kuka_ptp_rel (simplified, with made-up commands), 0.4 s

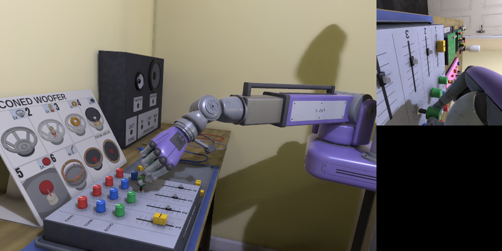R joints -53 89 113 26 -37 -91, 483 632 82, 65 30 -70, -41 91 0, 0, tips 15 36 121, 16 62 122, 7 32 71, -8 28 65, -17 31 57. Torso joints 561. Camera 172 1071 332, 42 -88 -22, -89 -44 7

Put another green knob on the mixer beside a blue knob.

PTP_REL {A1 0.11, A2 -0.69, A3 0.5, A4 0.72, A5 0.31, A6 -1.07}
